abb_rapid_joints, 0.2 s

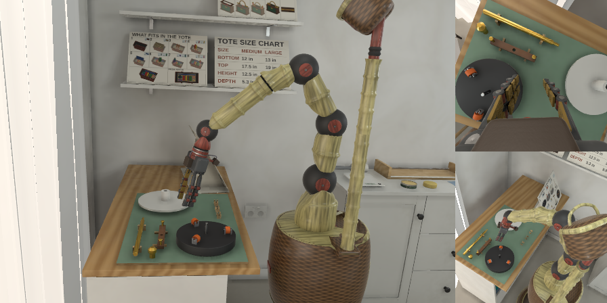R joints 6 -5 27 109 8 33 -39, 547 -34 140, 27 4 -96, 44 -90 8, 58. Torso joints 107. Camera 538 1411 714, -10 -96 -26, -99 9 5
MoveAbsJ [6.1,-4.9,27.1,109.5,7.7,32.9,-38.7], vmax, fine, tool0;
g_MoveTo 57.7;
Set_torso [106.9];

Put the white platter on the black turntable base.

MoveAbsJ [11.2,-2.1,26.2,106.2,4.8,33.2,-28.9], vmax, fine, tool0;
